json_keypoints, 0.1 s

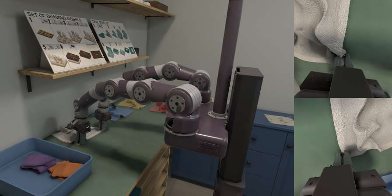R 617 -116 875, 8 -1 -100, 99 -7 8, 11. L 627 74 875, 7 -1 -100, -98 16 -7, 13. Base. Camera -77 902 1463, 35 -89 -29, -92 -38 5
{"right": {"points": [606.8, -115.5, 994.7, 601.3, -115.2, 873.8, 631.8, -117.5, 876.3]}, "left": {"points": [618.5, 75.2, 994.2, 610.8, 76.7, 873.4, 643.1, 71.4, 875.7]}, "base": [0.0, 0.0, 0.000]}

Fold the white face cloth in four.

{"right": {"points": [608.2, -116.1, 991.7, 604.1, -116.1, 870.9, 631.7, -118.2, 873.2]}, "left": {"points": [618.6, 76.0, 989.3, 611.3, 76.8, 868.6, 640.6, 72.0, 870.5]}, "base": [0.1, 0.1, 0.000]}
